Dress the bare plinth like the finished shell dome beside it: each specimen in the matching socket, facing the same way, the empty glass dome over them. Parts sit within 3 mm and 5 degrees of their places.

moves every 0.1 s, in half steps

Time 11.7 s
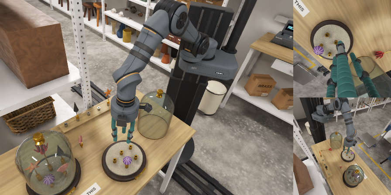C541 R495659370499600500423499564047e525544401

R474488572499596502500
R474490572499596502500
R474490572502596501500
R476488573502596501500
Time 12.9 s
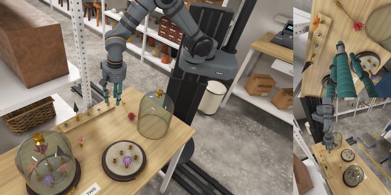C541 R479651417497600502596502527047e519534427

R473488574500596504500
R476490573500596504500
R475492570498592504500
R478498563498584504500
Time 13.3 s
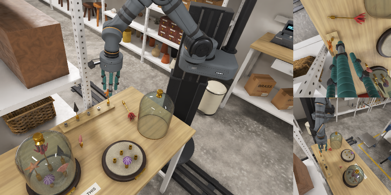C541 R474649430496600503594505465047e518533436

R483506550498564504500
R488512532501542503500
R494508515502522501500
R498504504
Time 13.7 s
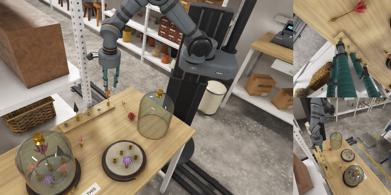C541 R471651440496600504570506429047e516535440

hold
hold
R497518496500498500487
R496538495
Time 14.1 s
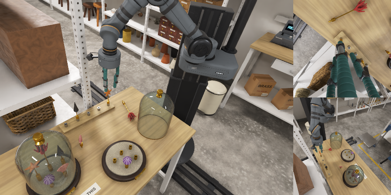C541 R471652440496600504570506429046e515536440

R495550497
R497550501
R499540502
R499524502
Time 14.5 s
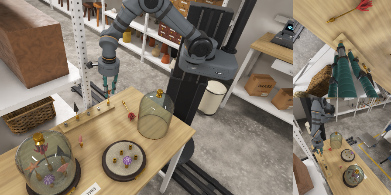C541 R470662440496600504570506429034e510543439

R500512500
R500504500
hold
hold
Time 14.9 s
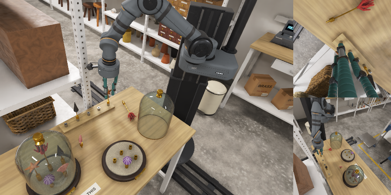C541 R470664440496600504570506429034e510544439

R500500500500500500478
hold
hold
hold
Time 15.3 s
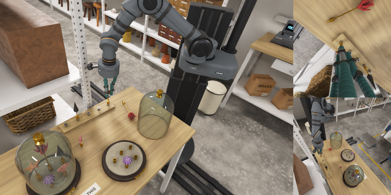C541 R470664440496600504570506429017e510544439

hold
hold
R500492500
R500478500
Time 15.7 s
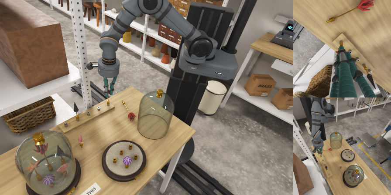C541 R470663440496600504570506429016e510543439

R500470500
R500466500
R502474501
hold
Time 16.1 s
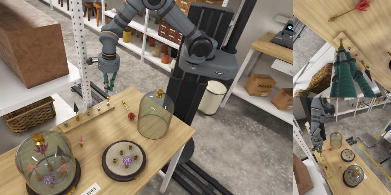C541 R470657440496600504570506429016e513539439

hold
hold
hold
R507498470
R515494436
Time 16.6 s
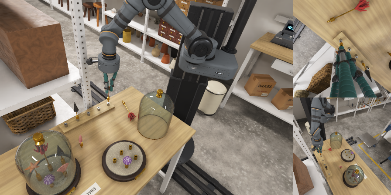C541 R471657438496600504570505429016e513539438

R522492401500498500500
R528492381500496500500
R531492376500496500500
R529492375499496502500
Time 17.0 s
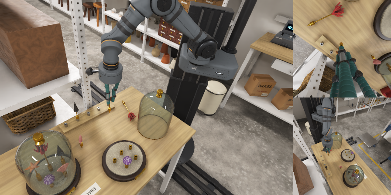C541 R476655414496600505572506430016e519540424

R530490373
R530490373498496499500
R530490373
R532492374498496499500
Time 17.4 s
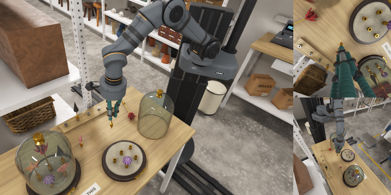C541 R483653387496600505573506432016e526544408

R530492373
R529492375499496502500
R527498388
R521506407497498501500
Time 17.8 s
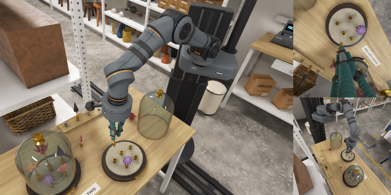C541 R489652361495600505575507434016e530552394

R513514439
R507516470
R501512489498498499500
hold
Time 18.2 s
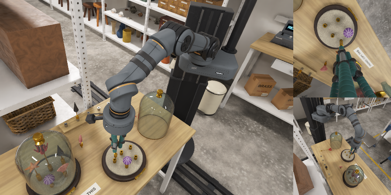C541 R491654352495600504575506434016e531558390

hold
hold
hold
R497502501
R494506499500502500500
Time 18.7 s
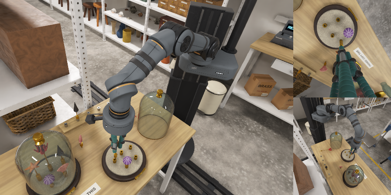C541 R491655352496600504576506435016e530558390

R494508499
R498510499
R501510498
R501510498
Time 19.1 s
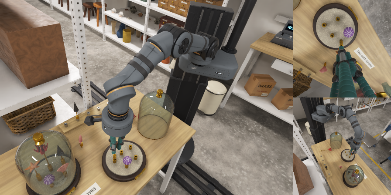C541 R490657352496600504575506434016e529560389

R500510500
R499510502
R500510500
R500510500
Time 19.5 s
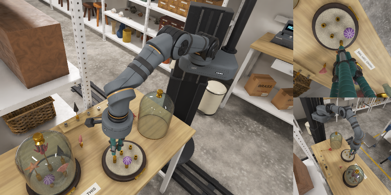C541 R490659352496600504575506434016e529562389

R500508500
R500508500
hold
hold
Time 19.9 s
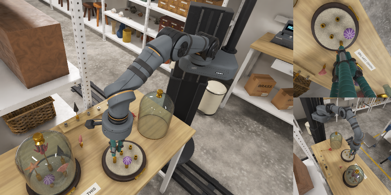C541 R490661352496600504575506434016e529563389

R499502502500500500513
hold
R500500500
hold
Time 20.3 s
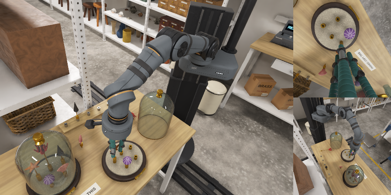C541 R490661352496600504575506434029e529563389

hold
hold
R500498500
R500484500
R502466501
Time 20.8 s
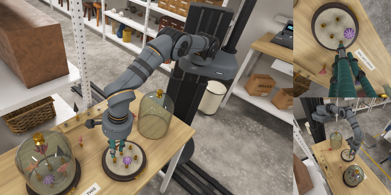C541 R490659352496600504575506434029e529562389

R503452508500496500500
R503446520498492499500
R506458548499484497500
R510474577499474497500
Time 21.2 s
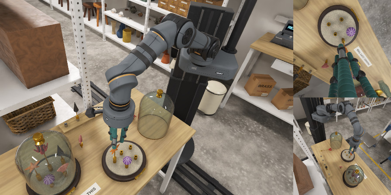C541 R491649357496600503579505440029e531551394

R510488602497464496500e502426562
R510496620497458496500e494428571
R511502627498458495500
R511502630498458495500
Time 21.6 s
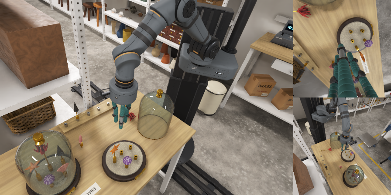C541 R493648377497600499592502461029e532536408

R513504626497458496500
R514508625499456497500
R512524616499456497500
R510544607497456496500
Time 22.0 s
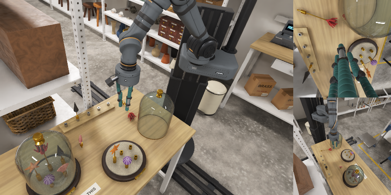C541 R496650407500600496600500496029e529529424

R508566597496456498500
R508582590496458498500
R508588581496460498500
R507586573496462500500
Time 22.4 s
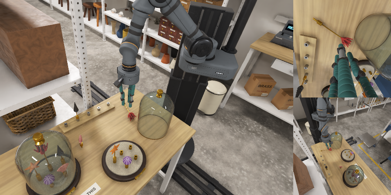C541 R497667427503600492596499527029e515537435

R505572555497470501500
R507554535499480502500
R502530517501488503500
R500510504
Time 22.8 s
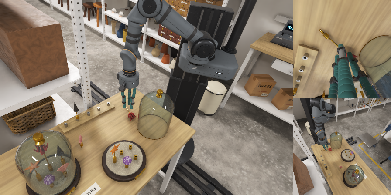C541 R498679436504600491591500542029e510548442

hold
hold
R502512496500500500497
R503526495499500497500
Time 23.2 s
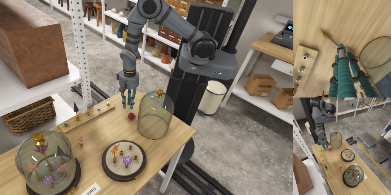C541 R499680435504600491591500542029e510549442

R503532495
R500530496
R502524496
R501516498
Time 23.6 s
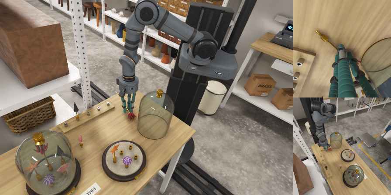C541 R499686434505599491591499542026e508555441

hold
hold
R500502500500500500474
hold
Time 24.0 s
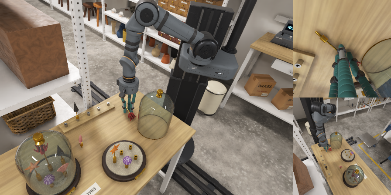C541 R499687435505600491591499542025e509556441

hold
hold
hold
hold
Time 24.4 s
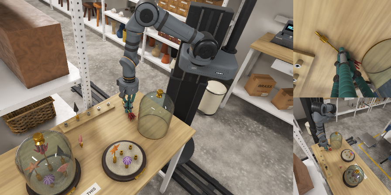C541 R499687434505599491591499542009e509556441

hold
hold
R498496499
R500480500
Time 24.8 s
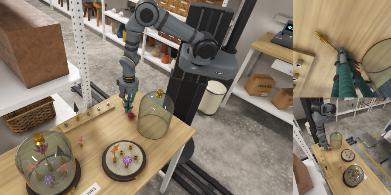C541 R499686434505599491591499542008e509556441

R500460500
R502430501
R502406501
R503388499
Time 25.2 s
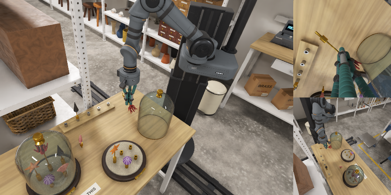C541 R499672434504600491591500542008e512542441

R502384496497500496500
R502396479488500494500
R502422456476500490500
R500454426462502487500
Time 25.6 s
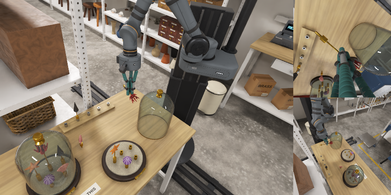C541 R499650428509598480591501542008e522527443

R496476399447502484500
R495490385439504484500
R492492381434506484500
R492492381433510481500
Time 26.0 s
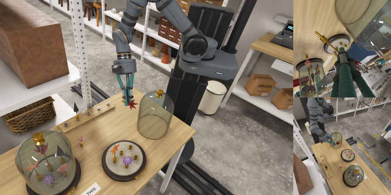C541 R499648407519582446592505539008e512534446

R494492382436512480500
R494492382437514478500
R494492382437516478500
R491496387439518479500
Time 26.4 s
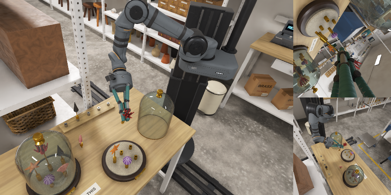C541 R498646378523541412596504527008e498555445

R493502397440520480500
R492518419446520483500
R495534445455518488500
R498540474470514493500
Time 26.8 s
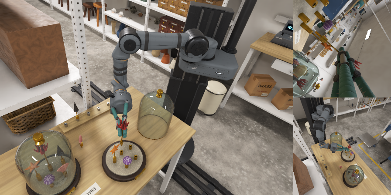C541 R497651363515504401599500515008e494585438

R500538491486510497500
R500524500496504500500
R500508500
hold
